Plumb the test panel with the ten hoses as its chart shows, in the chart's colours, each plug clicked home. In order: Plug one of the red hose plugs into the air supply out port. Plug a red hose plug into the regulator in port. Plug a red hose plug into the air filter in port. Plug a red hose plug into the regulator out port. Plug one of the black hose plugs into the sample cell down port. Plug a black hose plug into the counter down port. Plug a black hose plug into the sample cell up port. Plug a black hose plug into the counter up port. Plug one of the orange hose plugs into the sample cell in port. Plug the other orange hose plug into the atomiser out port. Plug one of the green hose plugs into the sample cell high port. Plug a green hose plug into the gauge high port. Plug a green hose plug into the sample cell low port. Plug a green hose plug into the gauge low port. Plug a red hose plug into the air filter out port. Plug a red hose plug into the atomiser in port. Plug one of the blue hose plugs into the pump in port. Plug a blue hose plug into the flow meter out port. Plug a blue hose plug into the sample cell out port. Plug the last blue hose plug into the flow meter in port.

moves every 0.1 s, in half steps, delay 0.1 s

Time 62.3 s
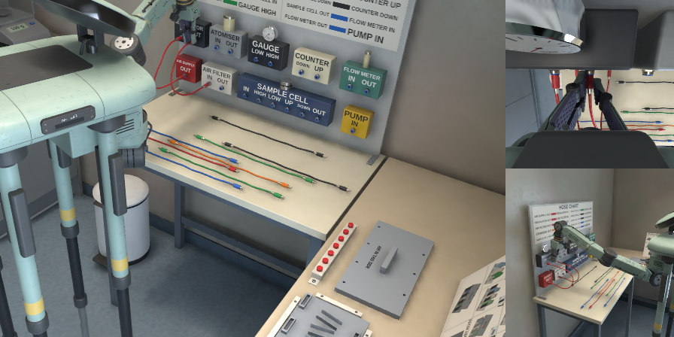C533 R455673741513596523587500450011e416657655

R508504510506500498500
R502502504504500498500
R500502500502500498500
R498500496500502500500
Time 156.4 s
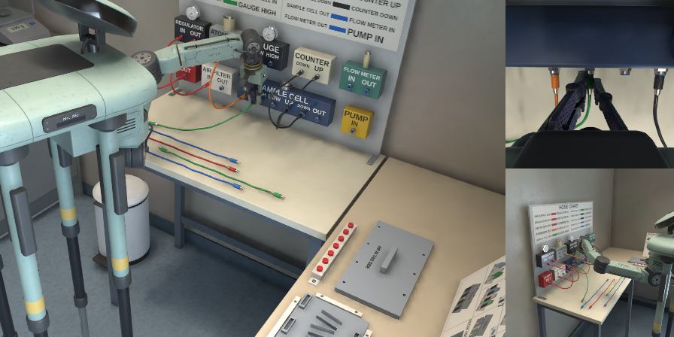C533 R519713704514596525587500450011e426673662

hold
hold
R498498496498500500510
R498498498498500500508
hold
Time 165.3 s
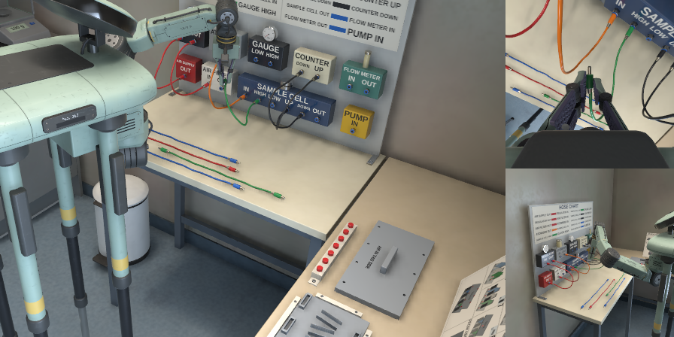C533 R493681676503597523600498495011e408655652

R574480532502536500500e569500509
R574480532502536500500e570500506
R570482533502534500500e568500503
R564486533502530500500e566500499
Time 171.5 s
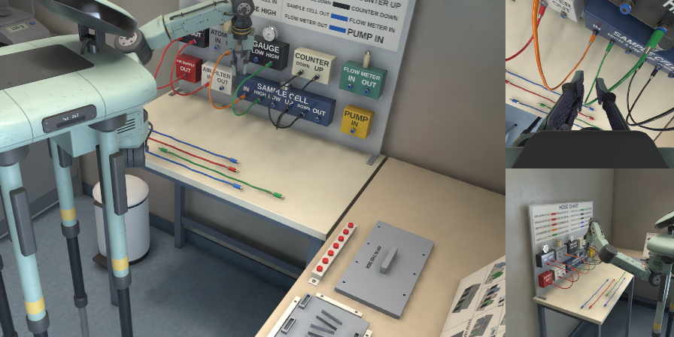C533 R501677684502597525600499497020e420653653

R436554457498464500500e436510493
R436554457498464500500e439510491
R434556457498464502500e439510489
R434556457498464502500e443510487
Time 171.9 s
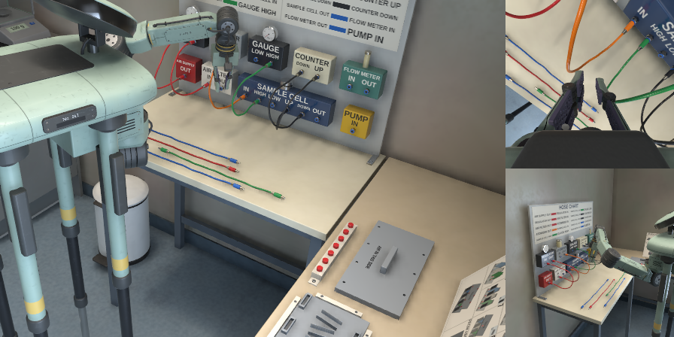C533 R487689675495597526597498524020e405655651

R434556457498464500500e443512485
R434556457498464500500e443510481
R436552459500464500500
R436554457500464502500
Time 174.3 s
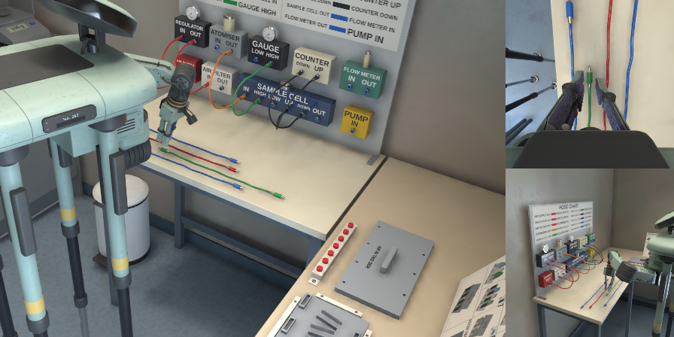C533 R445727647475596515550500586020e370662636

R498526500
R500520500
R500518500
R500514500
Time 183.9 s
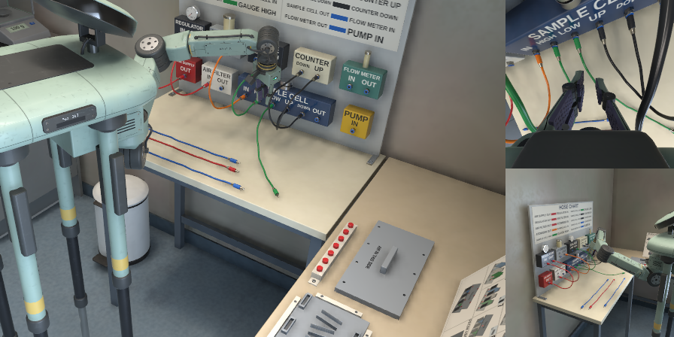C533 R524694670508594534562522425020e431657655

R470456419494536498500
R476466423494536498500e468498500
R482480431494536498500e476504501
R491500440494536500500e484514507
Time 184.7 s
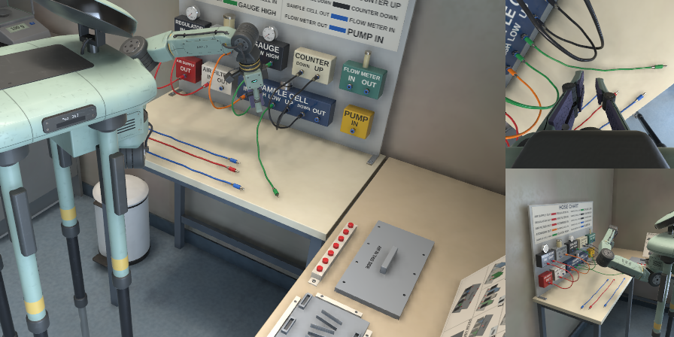C533 R519690644524595519517515403020e423661657

R506530454494536500500e505536514
R506530452494538500500e509538514
R506530454496536500500e511534511
R506532454496536500500e512532509
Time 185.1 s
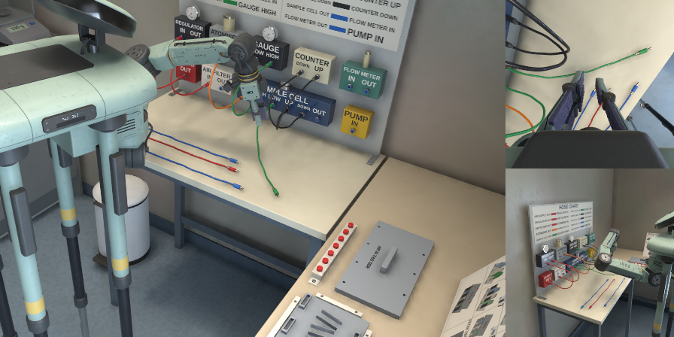C533 R520697634528596508490512401020e424668660

R506532454494536500500
R506530456494536502500
R508528458496536502500
R512530459496536500500
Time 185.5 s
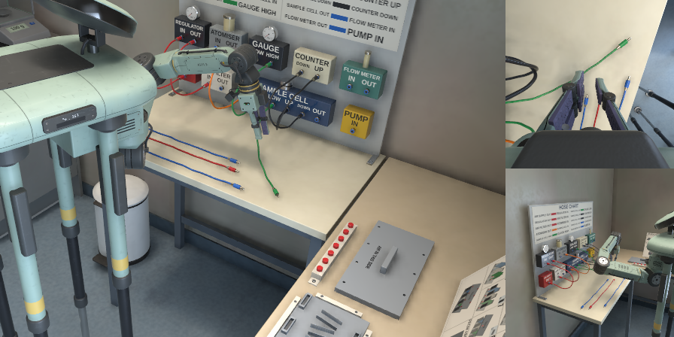C533 R522704623528596496460508409020e429677662

R516530461496536500500
R518528465496534502500e532524502
R520528465496534502500e534520500
R522528467496536500500e534526500
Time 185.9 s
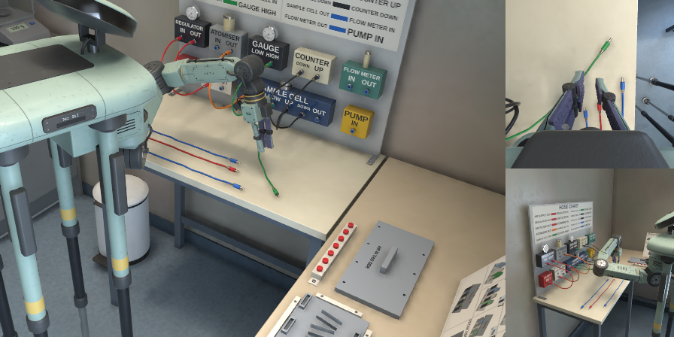C533 R525710616525596488440505420020e434682663

R522530467496536500500
R522528467498534502500
R522526467498536502500
R522528467496536502500
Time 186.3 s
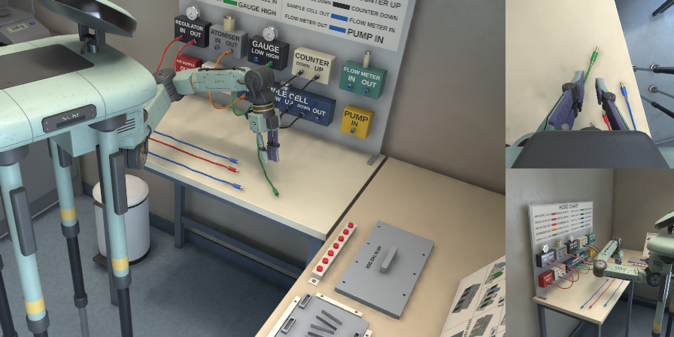C533 R530716608519596479420503440020e443687662

R520528467496536502500
R518526469498532502500e540516490
R517522475498526502500e534510490
R511514483498518500500e522506493
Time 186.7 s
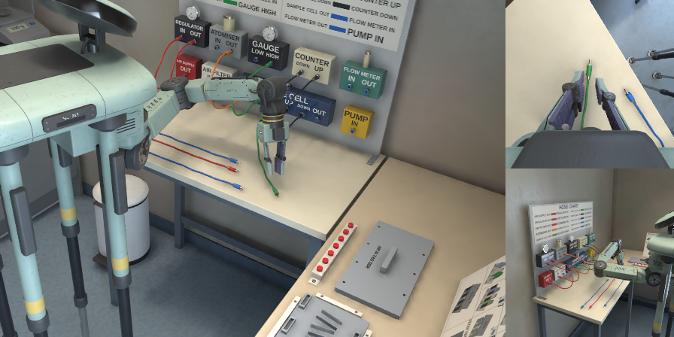C533 R535722601511596473408500462020e453692660

R507510490500512500500
hold
R502500498
hold
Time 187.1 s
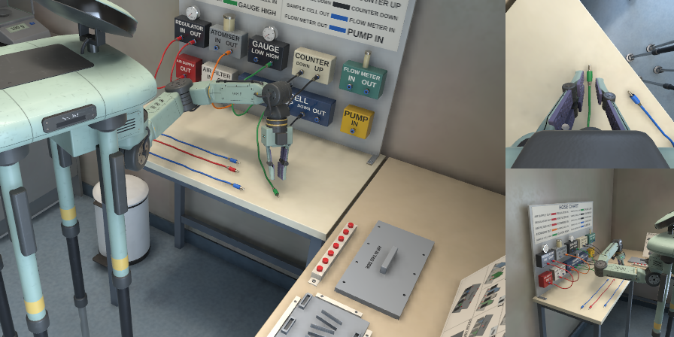C533 R536724599509596472405500469020e456693659

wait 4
R500508498
R500518498
R500528496
R502536496500502498500
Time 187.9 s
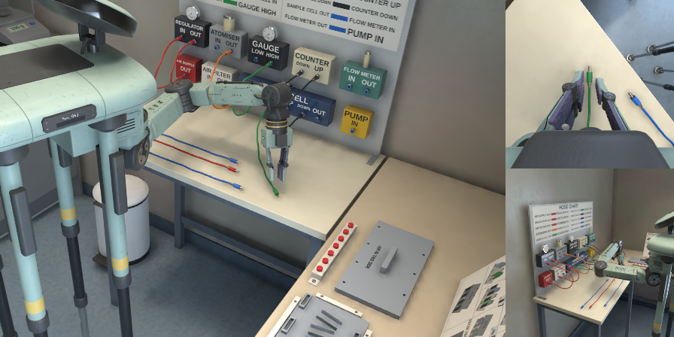C533 R536726599509596472405500469020e456694659

R500534496
R500528498
R500520500
R500518500
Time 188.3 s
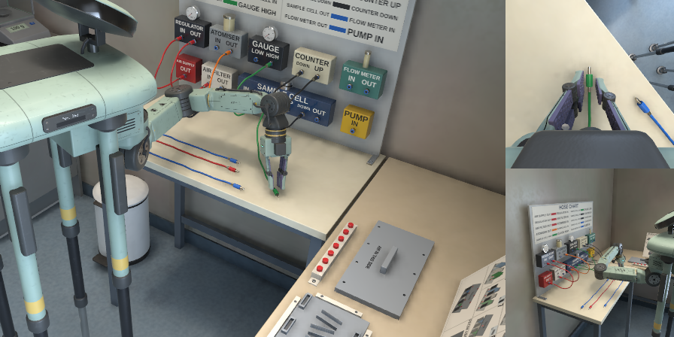C533 R536733598509596472405500470020e456699659

R500514500
R500508500
R500504500
hold
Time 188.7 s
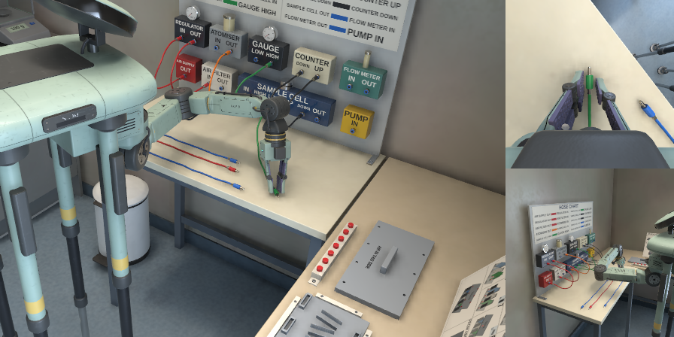C533 R536736598509596472405500470020e455701659

R500502500500500500480
hold
hold
hold
hold
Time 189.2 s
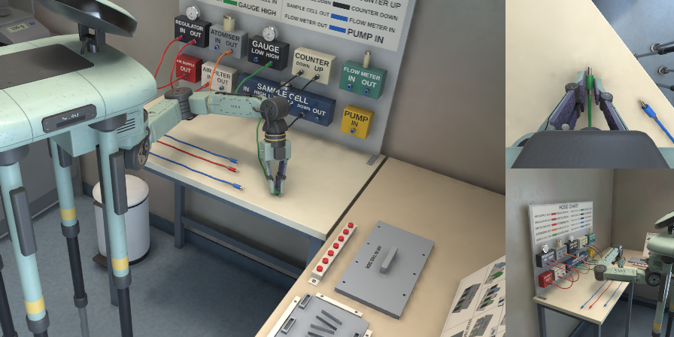C533 R536736598510596472405501470012e455701659

hold
hold
hold
hold
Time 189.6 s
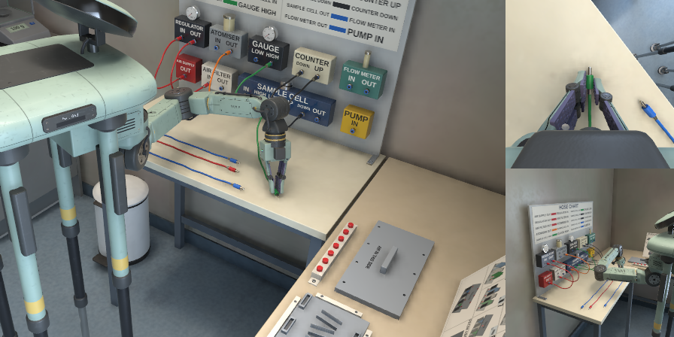C533 R536736598510596472405501470012e455701659

hold
R500494500e500488500
R500484500
R498470504500498500500
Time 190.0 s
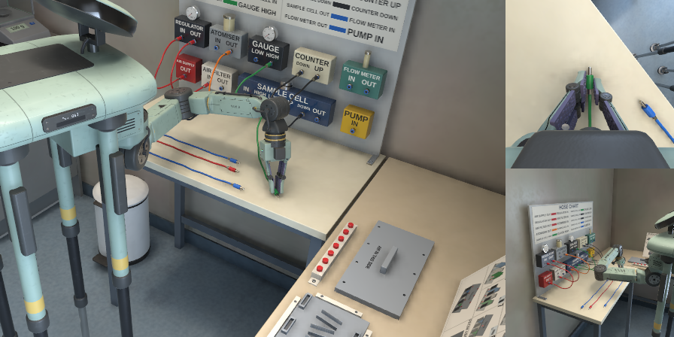C533 R536736598509596472405500470011e455700659

R494458506500494500500
R491450514500486500500
R485448523500478500500
R478448531500472500500e462466510
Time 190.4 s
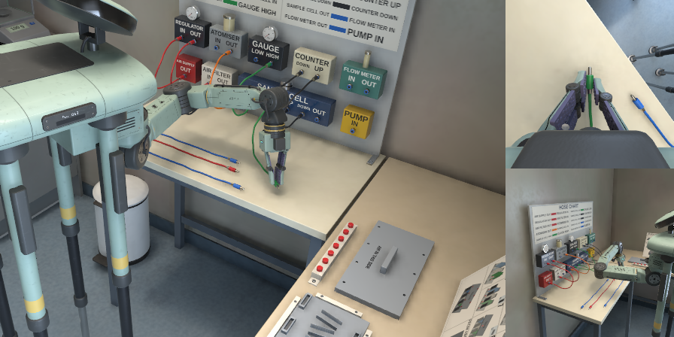C533 R535727600511596473407501464011e454696660

R474450539500466500500e449466513
R472452543498462500500
R472454545498464500500
R472458549500464500500
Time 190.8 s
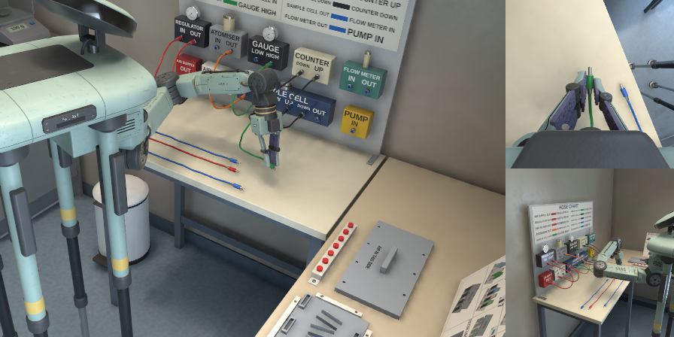C533 R530716608518595476418501442011e444689662

R471458552502464500500
R469458556500464500500e448470501
R471460556500464500500e446468499
R471458558500462500500
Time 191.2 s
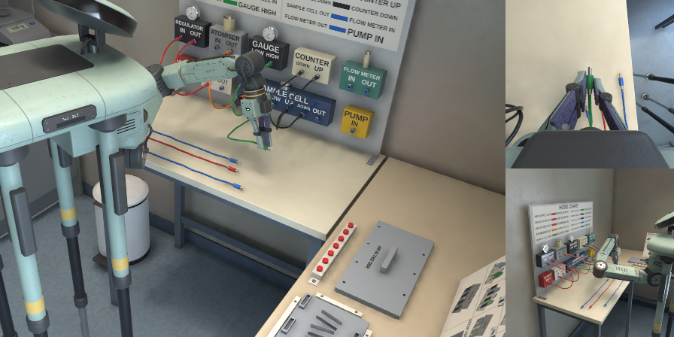C533 R523707619524595482437501422011e432684663

R469458558500464502500
R469458558500464502500
R471458558500462500500
R471458558502462500500e455464488
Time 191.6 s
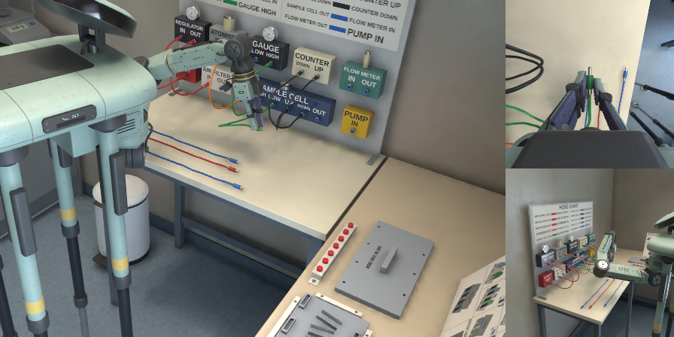C533 R517698632528595489461501408011e422679662

R469458558502464500500
R469458558500464500500
R471460556500464500500
R469458558500462502500
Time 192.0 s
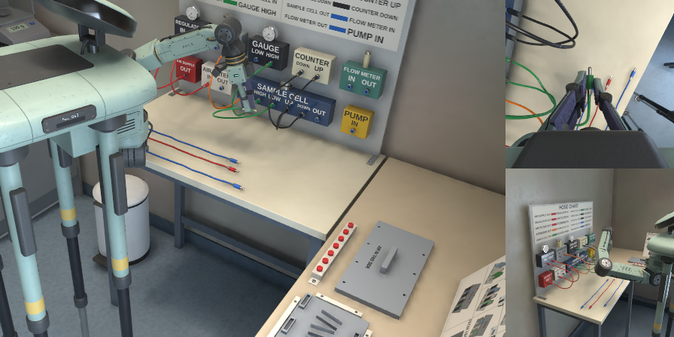C533 R510688644530595497488501401011e413672660

R469460556500464502500e471466483
R471460558502464500500e473462481
R473460557502462500500
R479468555500462500500
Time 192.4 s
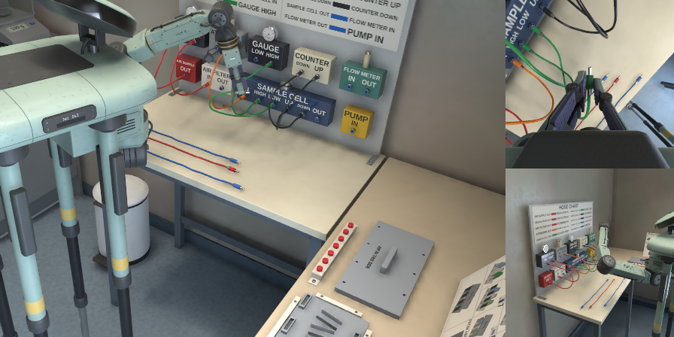C533 R502678658529595507520501402011e406664656

R489476557500464500500
R501486560502462500500
R509494556502462502500
R513500555500464502500e520476493
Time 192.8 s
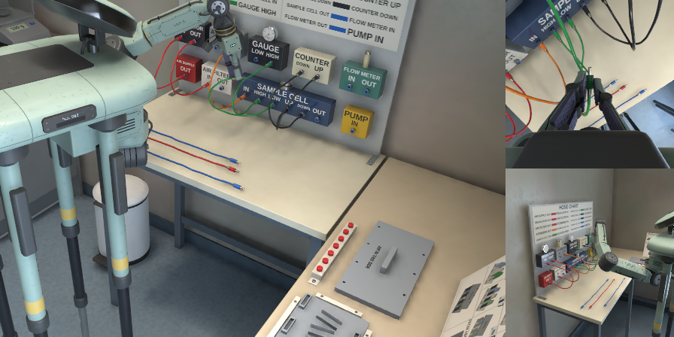C533 R500674669527595513543500410011e406660654

R515500557500464500500
R515500559502462498500
R517502557502462500500
R517502557500464500500
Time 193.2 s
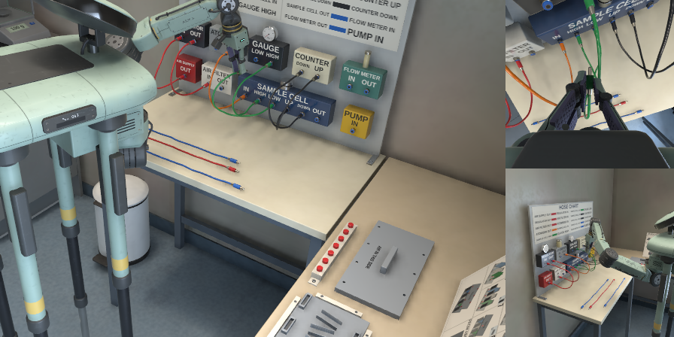C533 R503674682522596520567501425011e411656654

R517500555500466500500
R517500551502472500500e534488498
R516500547502480500500e532490498
R518500541500488498500e532496500
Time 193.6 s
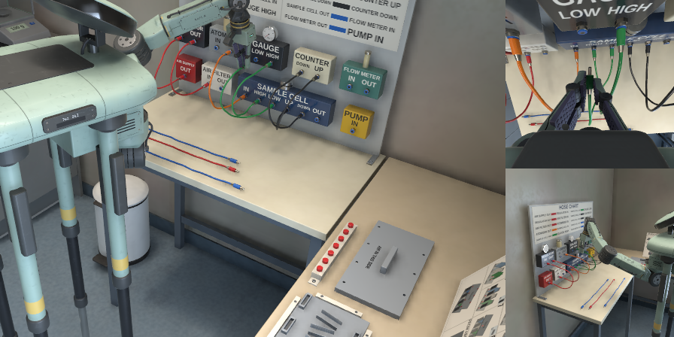C533 R507674694515596524583501445011e420654654

R516500531500494500500
R511500521502498500500
R509500512
hold
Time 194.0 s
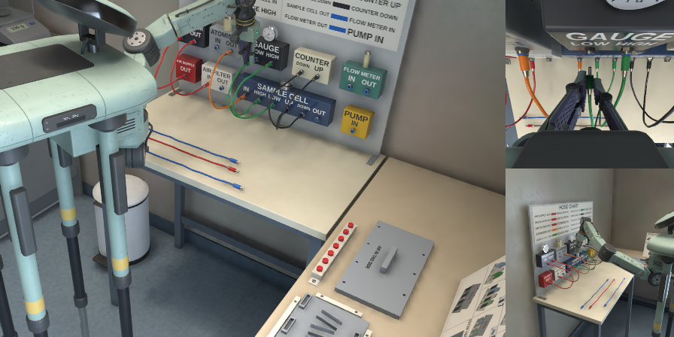C533 R510674701514596525586500450011e426653654

hold
R500500500
hold
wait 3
R500500504
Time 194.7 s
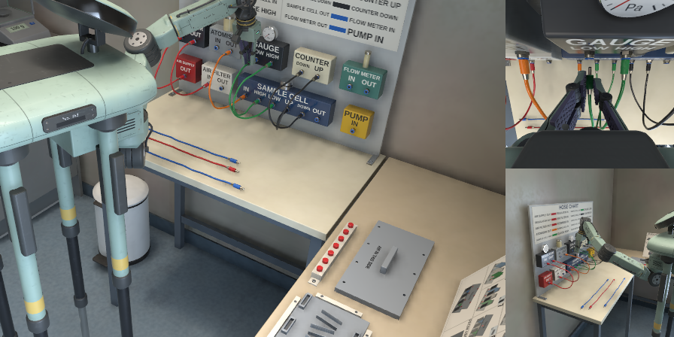C533 R511674702515596525586500450011e427653654

R502500506
R505500510500498500500
R507500512
R507500512
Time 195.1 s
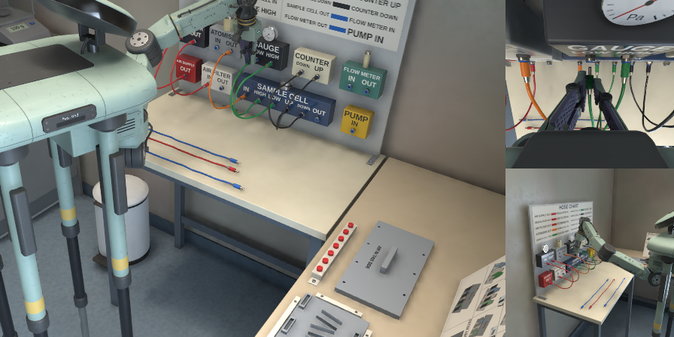C533 R511674703514596525587500450011e428654654

R507500512
R507500514
R509500518
R511502523504500498500
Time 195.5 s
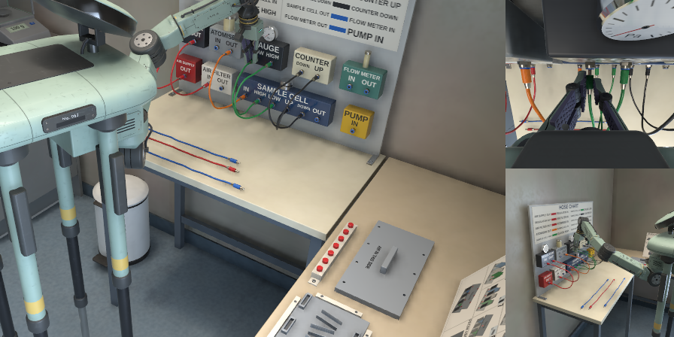C533 R513674706514596525587500450011e431654654

R513504527506498498500
R514504529508498496500
R513504525508500496500
R513504527
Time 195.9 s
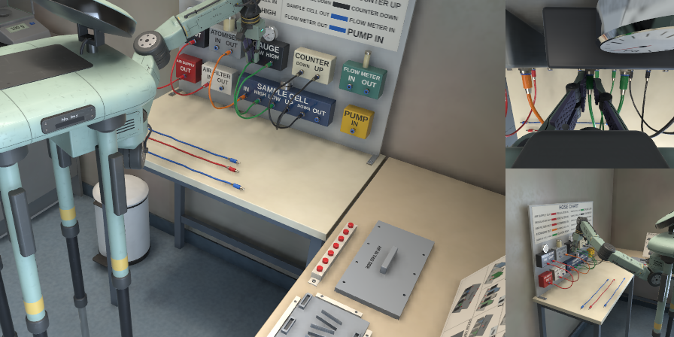C533 R514674707514596525587500450011e434655654

hold
hold
R511504521
R507502518508498496500
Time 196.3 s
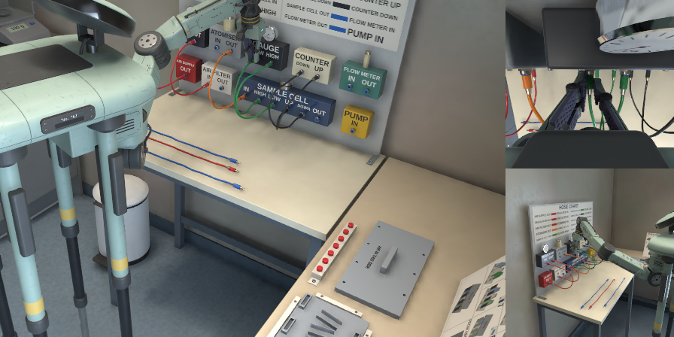C533 R514674707514596525587501450011e435655654

R505502510504498496500
R500500504502498498500e490494497
R498500500
R496498496
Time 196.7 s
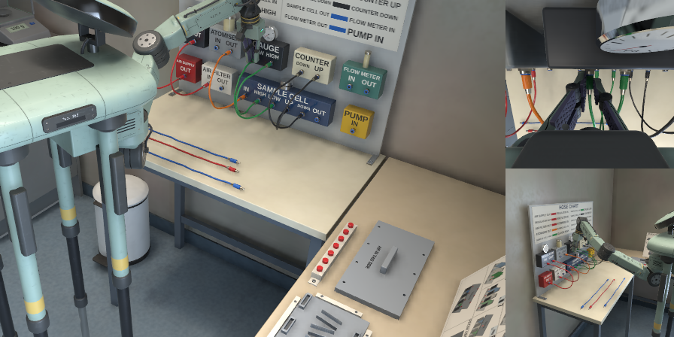C533 R514674707514596525587500450011e433654654

R496498496500498500500
hold
hold
R498498496498500502510
R498498498500500502508
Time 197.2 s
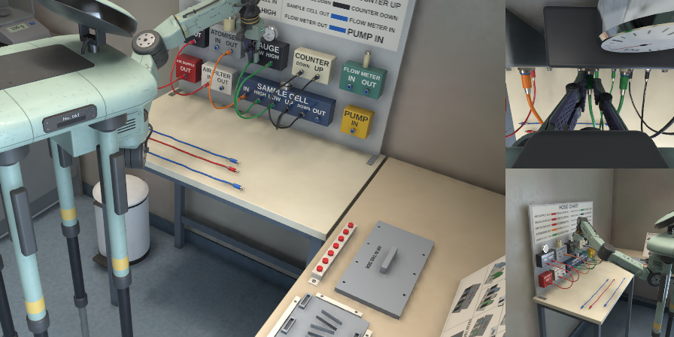C533 R514674707515596526587500451011e433654654

R498498498500500500500
R500500500
hold
hold
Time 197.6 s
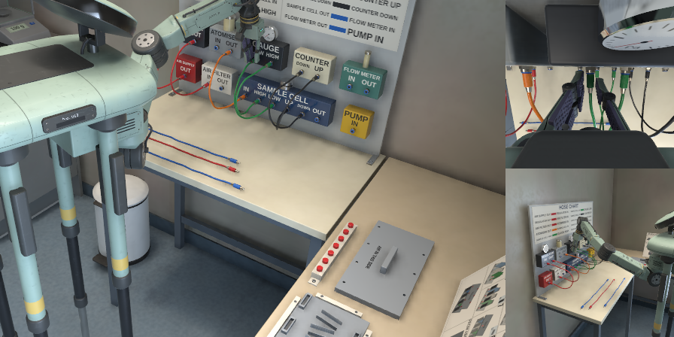C533 R513674707514596525587500451019e432654654

R500500500
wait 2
R498496498
R496490494
R491482488500498500500
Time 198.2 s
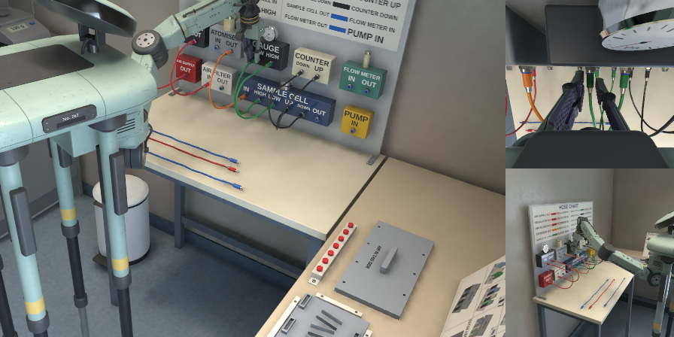C533 R513673707514596525587500451019e432654654

R483478485500496500500
R465482484500490498500
R445488483498482494500e440490495
R427496484498476492500e417494492
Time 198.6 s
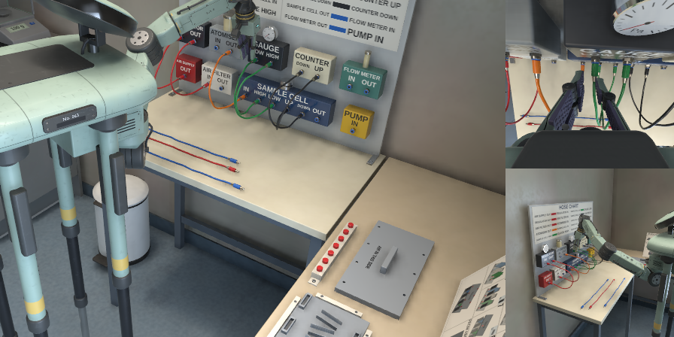C533 R508669703514595526590499456019e428652653

R415502482497470490500e405500491
R411508482497466490500e403506487
R409510485497466490500e407506481
R407512485498466492500e409508477
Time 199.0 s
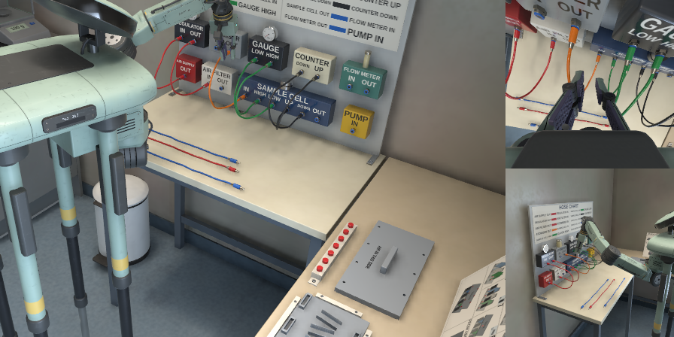C533 R490670700515595529597492477019e408652651

R407516483498464492500e413516476
R413526482500466494500e423526480
R415538482500466498500e429526476
R415550482498464502500e432520471
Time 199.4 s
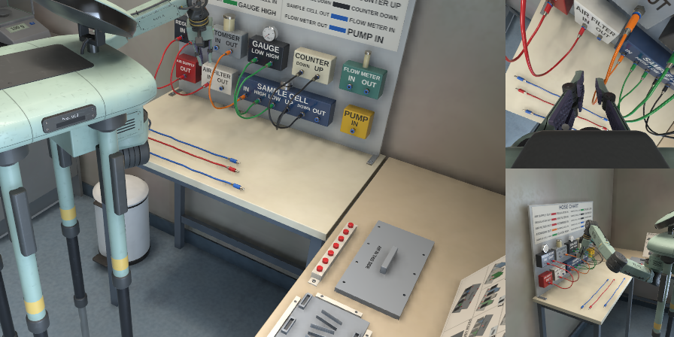C533 R470675696512594533599486503019e389655645

R419556480496464504500e440516469
R421560478496464504500e444514467
R421562478496464504500e446516465
R421560478496464504500e450518466
